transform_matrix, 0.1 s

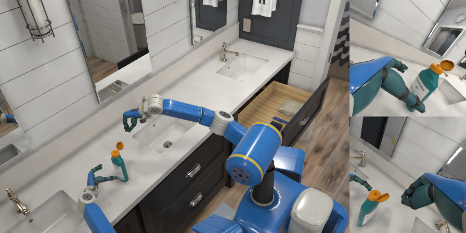R 767 10 1182, 18 29 -94, 96 15 23, 0, tips 15 41 124, 21 51 125, 4 49 124. L 765 187 1032, 1 -94 -34, -100 -1 0, 96, tips 15 12 123, 21 -106 124, 4 -106 125. Base. Camera -198 634 2136, 55 -55 -63, -75 -66 -9
right matrix: -0.207 0.961 0.181 0.767 0.946 0.149 0.289 0.010 0.250 0.231 -0.940 1.182; gripper: 0.000; thumb: 0.015 0.041 0.124; index: 0.021 0.051 0.125; middle: 0.004 0.049 0.124
left matrix: 0.000 -1.000 0.009 0.765 -0.340 -0.008 -0.941 0.187 0.941 -0.003 -0.340 1.032; gripper: 0.096; thumb: 0.015 0.012 0.123; index: 0.021 -0.106 0.124; middle: 0.004 -0.106 0.125
base: 0.000 0.000 0.000

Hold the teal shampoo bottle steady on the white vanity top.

right thumb: 0.015 0.044 0.123; index: 0.021 0.048 0.125
left matrix: 0.000 -1.000 0.008 0.768 -0.339 -0.008 -0.941 0.169 0.941 -0.003 -0.339 1.025; gripper: 0.090; thumb: 0.015 0.001 0.126; index: 0.021 -0.099 0.126; middle: 0.004 -0.102 0.126
